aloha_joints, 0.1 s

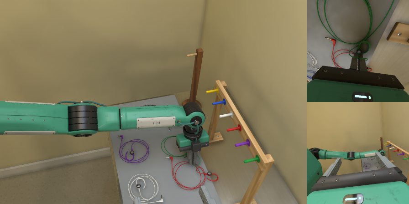R joints 53 32 -19 101 -62 74 -29, 582 -124 494, -1 99 -10, 99 0 -12, 110. L joints 60 10 -31 31 -133 85 95, 792 220 15, -1 -27 -96, 100 -1 -1, 4. Torso joints 782. Camera 491 -336 977, 18 67 -72, 97 -25 1
[1.048, 0.174, -0.545, 0.547, -2.321, 1.488, 1.664, 0.04, 0.931, 0.564, -0.329, 1.764, -1.091, 1.283, -0.514, 1.00, 0.782]

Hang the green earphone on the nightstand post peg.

[1.047, 0.182, -0.545, 0.575, -2.318, 1.505, 1.677, 0.00, 0.931, 0.564, -0.330, 1.764, -1.091, 1.283, -0.514, 1.00, 0.782]
